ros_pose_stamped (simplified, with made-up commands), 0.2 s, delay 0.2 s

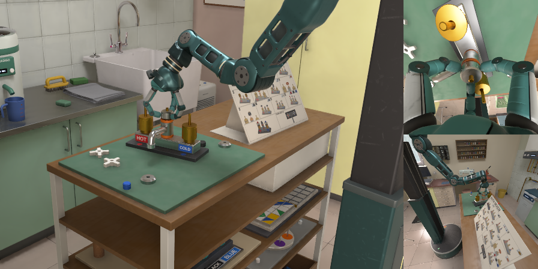R 581 16 121, 0 -1 -100, -55 -84 1, 40, tips 0 -28 136, 25 14 137, -24 14 136. Base. Camera -417 900 568, 65 -68 -35, -71 -70 4
pose: {position: {x: 0.5809, y: 0.0157, z: 0.1214}, orientation: {x: 0.958, y: -0.286, z: 0.002, w: 0.003}}
gripper: {position: 0.0401}
thumb: {thumb_x: 0.0000, thumb_y: -0.0282, thumb_z: 0.1363}
index: {index_x: 0.0248, index_y: 0.0143, index_z: 0.1367}
middle: {middle_x: -0.0244, middle_y: 0.0141, middle_z: 0.1362}
base: {forward: 0.0000, left: 0.0000, turn_left: 0.000}

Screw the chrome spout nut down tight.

pose: {position: {x: 0.5822, y: 0.0151, z: 0.1216}, orientation: {x: 0.990, y: 0.142, z: -0.001, w: 0.002}}
gripper: {position: 0.0416}
thumb: {thumb_x: 0.0000, thumb_y: -0.0296, thumb_z: 0.1363}
index: {index_x: 0.0249, index_y: 0.0145, index_z: 0.1366}
middle: {middle_x: -0.0253, middle_y: 0.0147, middle_z: 0.1362}
